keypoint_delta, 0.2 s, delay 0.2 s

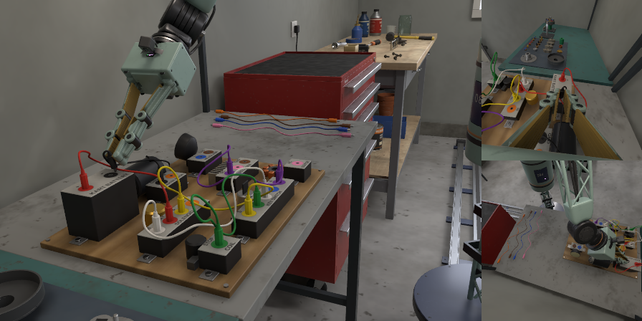R -242 262 796, -33 64 -70, -90 0 43, 11. Base. Camera 397, -2 34 94, 100 5 0

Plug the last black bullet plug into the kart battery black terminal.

R496492492490500504510500495
